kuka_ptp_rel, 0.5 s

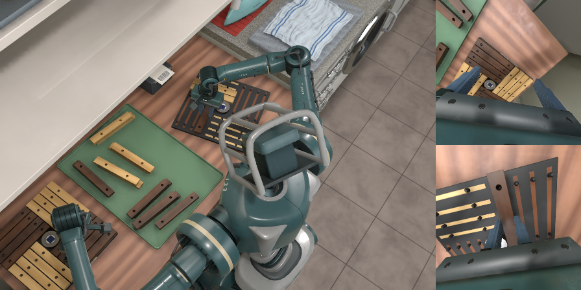R joints 98 50 -109 103 -87 77 -60, 461 -235 894, 0 0 -100, 93 38 0, 25. L joints 8 88 18 115 -81 114 -121, 321 432 1058, 0 0 -100, -53 85 0, 110. Torso joints 370. Base. Camera -206 563 2399, 31 -41 -86, -73 -68 6

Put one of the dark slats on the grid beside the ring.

R: PTP_REL {A1 -0.87, A2 -0.11, A3 -0.30, A4 -0.24, A5 -0.70, A6 -0.84, A7 0.02}
R: GRIP(0.0)
